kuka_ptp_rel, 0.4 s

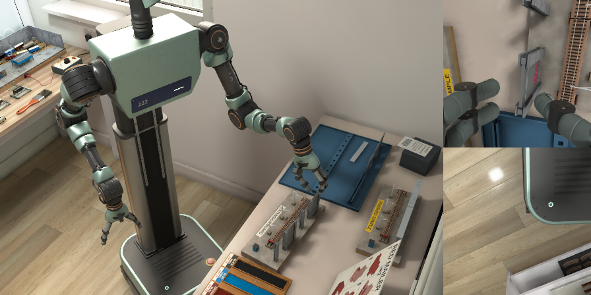R joints -49 1 107 0 -58 -90, 99 -241 670, 0 0 -100, -1 100 0, 126, tips 0 -75 146, 12 74 147, -12 74 147. L joints 13 12 103 6 -96 20, 547 319 924, 33 10 -94, -88 -31 -35, 30, tips 0 24 146, 12 -23 147, -12 -23 147. Torso joints 782. Base. Camera 1397 -608 2139, -64 42 -64, 57 82 -4

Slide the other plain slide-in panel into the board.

L: PTP_REL {A1 0.09, A2 12.69, A3 -2.57, A4 12.43, A5 1.15, A6 3.21}
L: GRIP(30.3)
